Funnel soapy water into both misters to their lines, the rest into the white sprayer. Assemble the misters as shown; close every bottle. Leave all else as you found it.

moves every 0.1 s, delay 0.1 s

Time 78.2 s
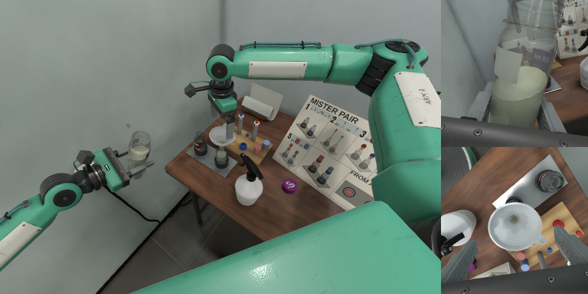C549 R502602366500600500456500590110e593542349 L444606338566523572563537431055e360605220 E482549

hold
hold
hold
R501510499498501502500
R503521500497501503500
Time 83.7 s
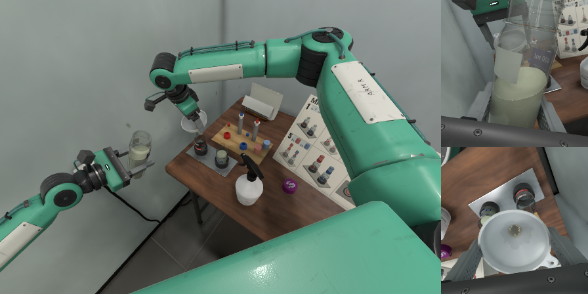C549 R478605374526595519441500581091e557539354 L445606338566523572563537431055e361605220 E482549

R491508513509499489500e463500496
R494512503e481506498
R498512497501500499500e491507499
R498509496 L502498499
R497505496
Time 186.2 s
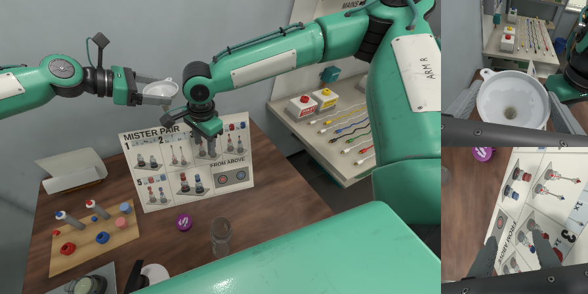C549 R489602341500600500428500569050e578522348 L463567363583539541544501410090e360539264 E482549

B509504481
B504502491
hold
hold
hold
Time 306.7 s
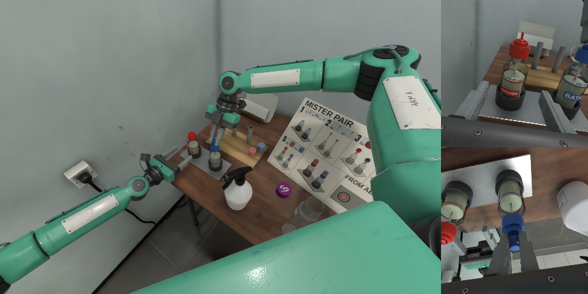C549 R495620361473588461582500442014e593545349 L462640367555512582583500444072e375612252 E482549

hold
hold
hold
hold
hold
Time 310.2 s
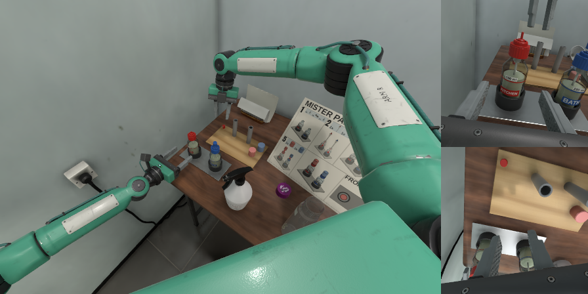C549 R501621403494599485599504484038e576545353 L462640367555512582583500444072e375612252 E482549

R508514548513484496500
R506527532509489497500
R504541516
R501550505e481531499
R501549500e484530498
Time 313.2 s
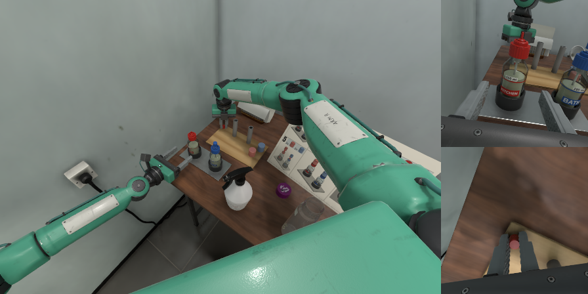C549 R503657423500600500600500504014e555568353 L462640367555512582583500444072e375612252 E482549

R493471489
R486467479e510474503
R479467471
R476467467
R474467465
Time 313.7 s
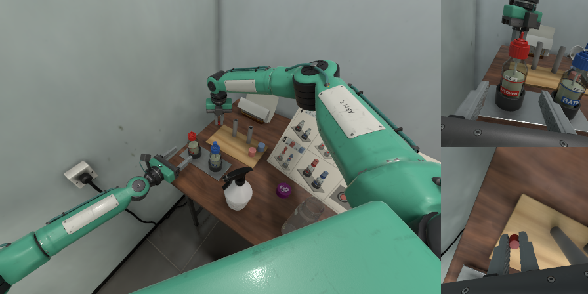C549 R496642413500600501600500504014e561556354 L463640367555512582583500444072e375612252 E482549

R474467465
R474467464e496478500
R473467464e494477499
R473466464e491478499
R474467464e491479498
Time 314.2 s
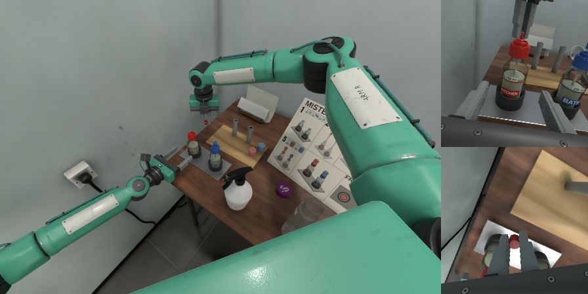C549 R483625395500600501600500504014e563543354 L462640367555512582583500444072e375612252 E482549

R475467465
R474467465499500501500
R480474472
R490487485
hold
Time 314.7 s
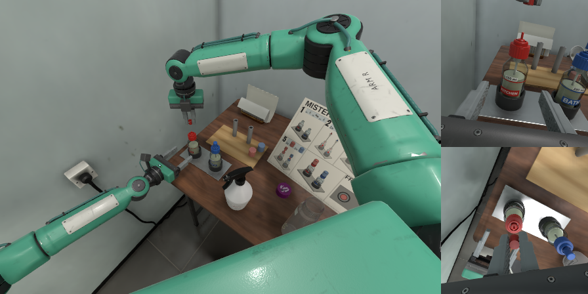C549 R472610379500600500600500504014e559533353 L463640367555512582583500444072e375612252 E482549

R501500500
hold
hold
hold
hold
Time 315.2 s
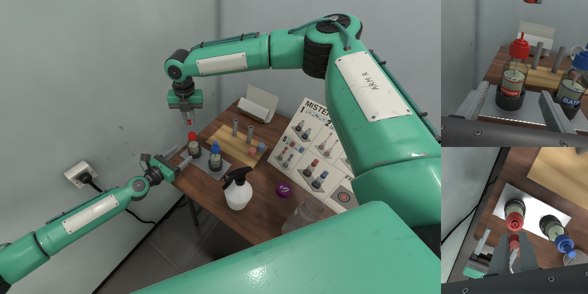C549 R472610378500600500600500504014e559533353 L463640367555512582583500444072e375612252 E482549

hold
hold
hold
hold
hold
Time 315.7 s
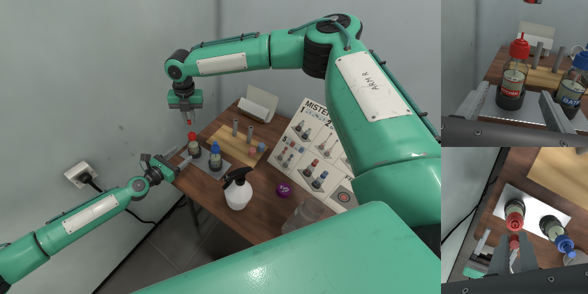C549 R472610378500600500600500504014e559533353 L463640367555512582583500444072e375612252 E482549

hold
hold
hold
hold
hold
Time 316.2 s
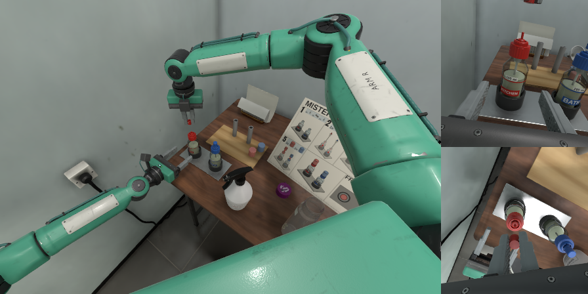C549 R472610378500600500600500504014e559533353 L463640367555512582583500444072e375612252 E482549

hold
hold
hold
hold
hold
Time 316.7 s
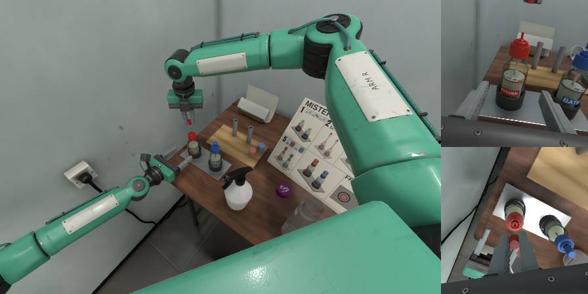C549 R472610378500600500600500504014e559533353 L463640367555512582583500444072e375612252 E482549

hold
hold
R500508497
R500516495
R500519495
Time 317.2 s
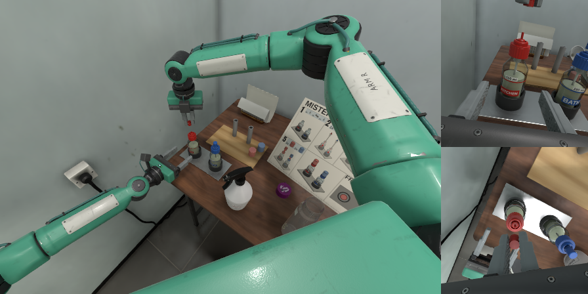C549 R471613378500600500600500504014e558534353 L462640367555512582583500444072e375612252 E482549

R500515498e495507501
R501511501
R502509503
R502508503
R501506503
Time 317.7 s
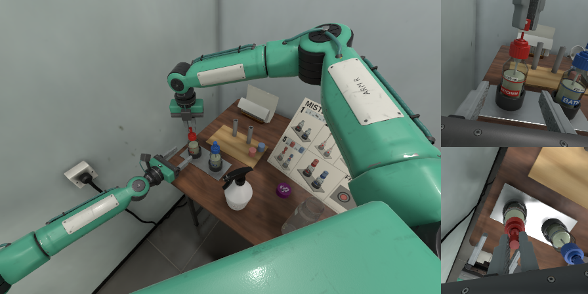C549 R472620378500600500600500504014e557537354 L463640367555512582583500444072e375612252 E482549

R500504501
R500502499
R501501498
hold
hold
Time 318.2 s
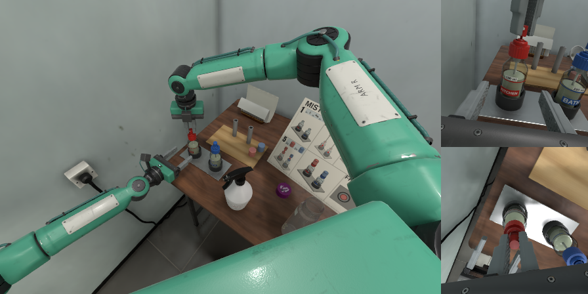C549 R472622379500600500600500504014e557539354 L463640367555512582583500444072e375612252 E482549

hold
hold
R500504500
R500507499
R501511499
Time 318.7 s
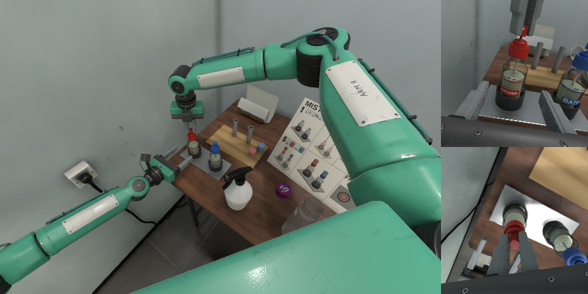C549 R471622379500600500600500504014e557539354 L462640367555512582583500444072e375612252 E482549

R501514499
R501516499
R501516499
R501511499
R501505499
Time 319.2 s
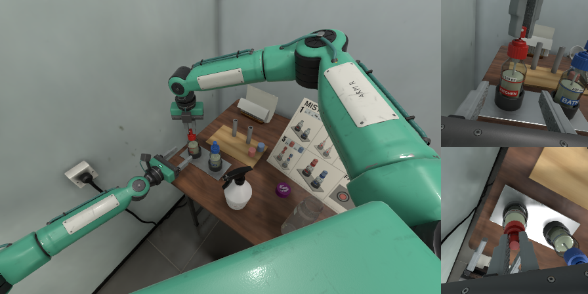C549 R471623380499600500600501504014e556540355 L462640368555512583583500444072e375613253 E482549

R501498499
R501493499
R501492498e499493499
Re498494499
hold
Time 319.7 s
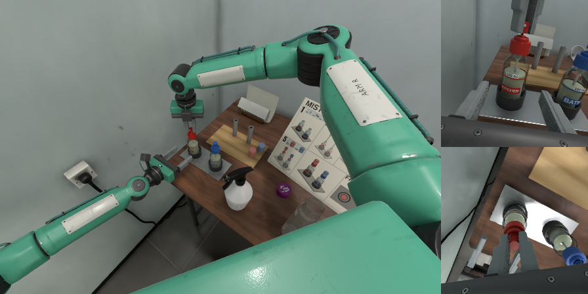C549 R472621379500600500600500504014e557538354 L463640367555512582583500444072e375612252 E482549

hold
hold
hold
hold
hold
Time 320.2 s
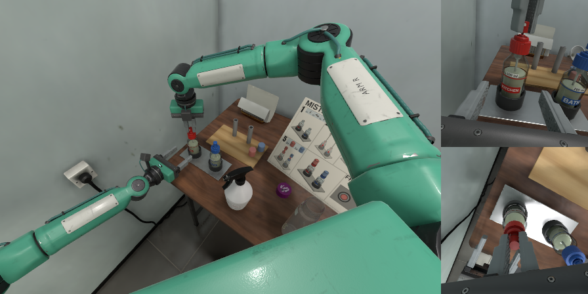C549 R472620379500600500600500504014e557537354 L463640367555512582583500444072e375611252 E482549

hold
hold
hold
hold
hold
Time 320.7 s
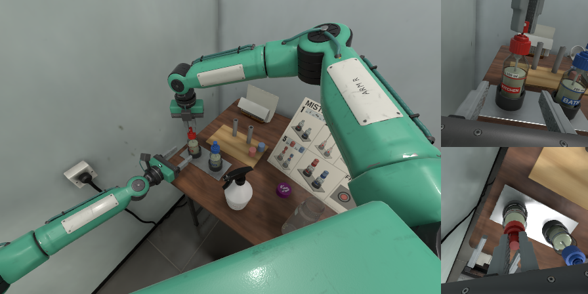C549 R472620379500600500600500504014e557537354 L463640367555512582583500444072e375611252 E482549

hold
hold
hold
hold
hold
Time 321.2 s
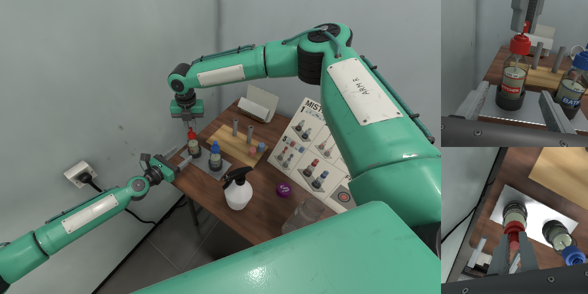C549 R472620379500600500600500504014e557537354 L463640367555512582583500444072e375611252 E482549

hold
hold
hold
R501502499
R501506499500500500516
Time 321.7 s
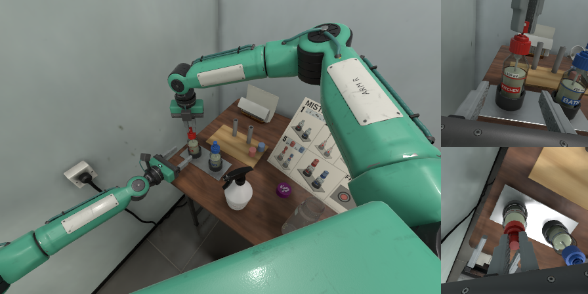C549 R472621379500600500600500504014e557537354 L463640367555512582583500444072e375611252 E482549

hold
R500501499
hold
R501497499
R502485499
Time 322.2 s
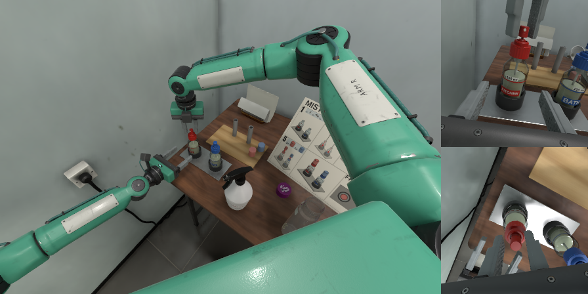C549 R472622379500600500600500504030e557538354 L463640367555512582583500444072e375611252 E482549

R503471500500501500526
R506463500500503500500
R512463499500507500500
R528478500500518500500e525486497
R544495502500530500500e536490496
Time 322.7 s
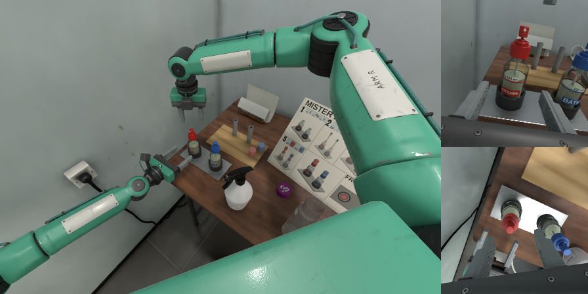C549 R475608379500600500600500496056e561532353 L463640367555512582583500444072e375612252 E482549

R554506503500536500500e542496495
R557509503500537500500e544499493
R558510502500537500500e545501491
R557510502500537500500e543502489
R556510502500537500500e542503487
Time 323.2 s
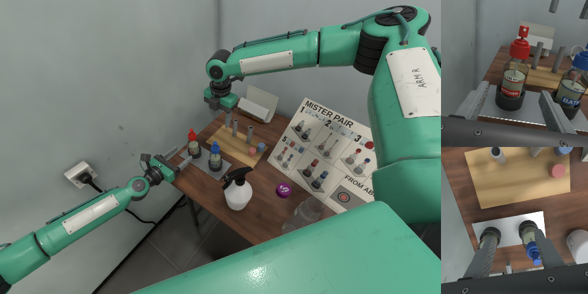C549 R503612381499600500577501437056e584529349 L462640367555512582583500444072e375612252 E482549

R556510502500537499500e540504486
R556509502500536499500e539504484
R555510502500536500500e537505483
R555512502500537500500e535506482
R550516502500535500500e533515483
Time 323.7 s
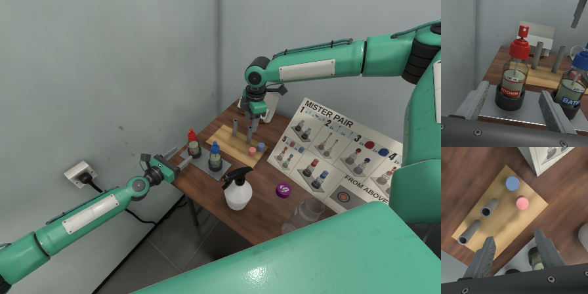C549 R532618383500600500521500402056e606531341 L462640367555512582583500444072e375612252 E482549

R535527501500524499500e521525491
R519540500500511499500e505526501
R507549499e493523508
R502550499e490521509
R500532498500500500500e491513507
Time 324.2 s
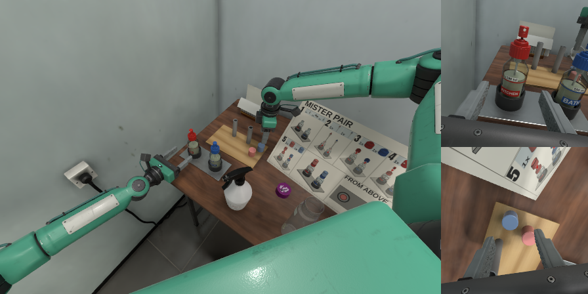C549 R545637384500600500492500400056e615541338 L462640367555512582583500444072e375612252 E482549

Re496505503
R499498499
hold
hold
hold
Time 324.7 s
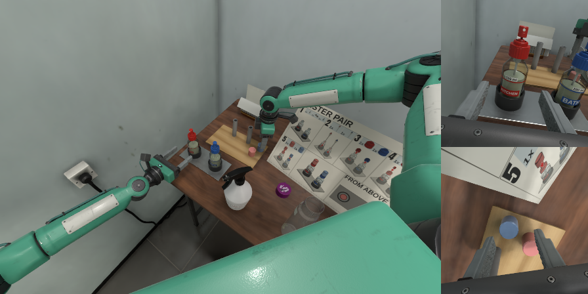C549 R545642385500600500492500400056e614544339 L462640367555512582583500444072e374612252 E482549

hold
R499499499
hold
hold
hold
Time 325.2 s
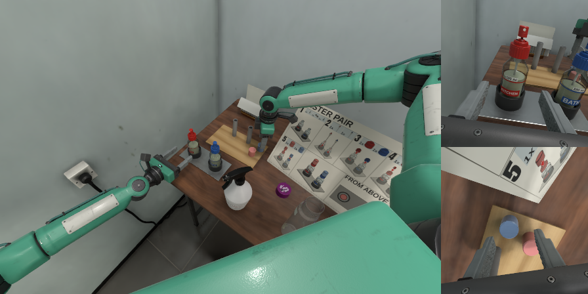C549 R545642385500600500492500400056e613544339 L462640367555512582583500444072e375612252 E482549

hold
hold
R502508502
R504518505
R503524504
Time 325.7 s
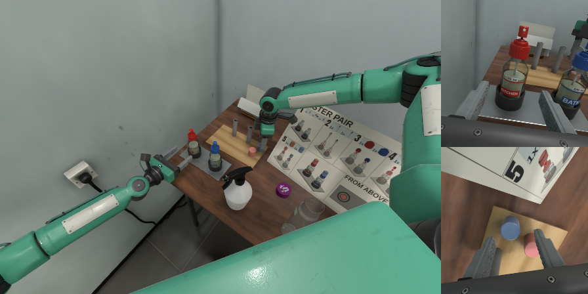C549 R545645386500600500492500400056e613544340 L462640367555512582583500444072e375612252 E482549

R502523502
R500519499501500500500e496516502
R500514499e498516501
R500508499
R500503499
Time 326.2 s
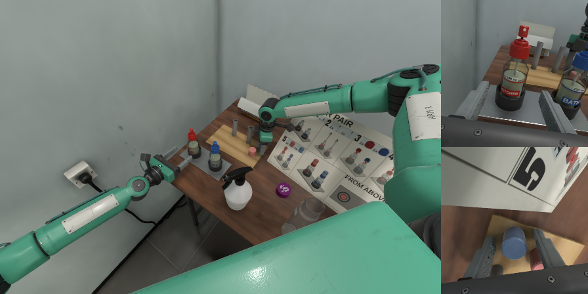C549 R546655386500600500492500400056e611552341 L462640367555512582583500444072e374612252 E482549

hold
hold
R500499499500500500494
hold
R500499499500500500494
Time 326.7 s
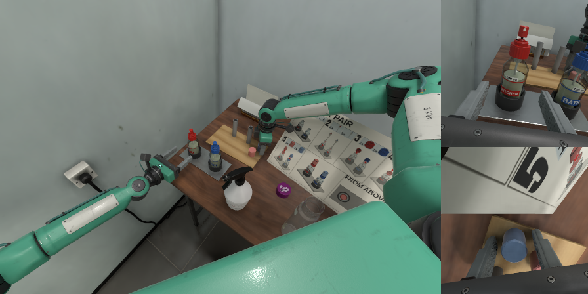C549 R546656387500600500492500400050e611553341 L462640367555512582583500444072e375612252 E482549

hold
R499499499500500500494
hold
R500499499500500500494
hold
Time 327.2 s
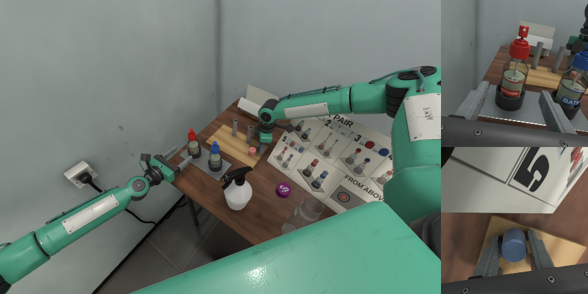C549 R546656387500600500492500400032e611553341 L462640367555512582583500444072e375612252 E482549

R500498499500500500494
hold
R499496499
R499486499500500500494
R498473499
